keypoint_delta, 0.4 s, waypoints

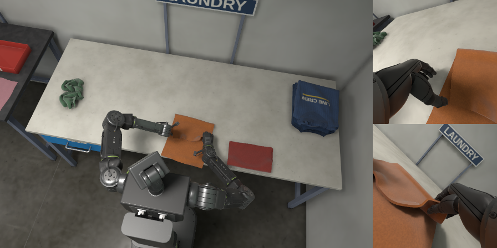R 149 1627 738, 0 87 50, 1 -50 87, 0, tips 14 33 106, 19 47 107, 4 44 107, -11 38 103, -23 40 92. L -79 1615 770, 33 94 0, 60 -21 -78, 61, tips 12 -3 104, 17 -76 105, 4 -76 106, -11 -76 102, -23 -76 91. Base. Camera 2467, 2 89 45, 100 -2 0

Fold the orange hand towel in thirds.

R500500500499501496499497503t501530487i497481492m500489494r500500500l500500500 L511489503467509481498501488t501494500i500502500m500500500r500502500l500501500 B500500500
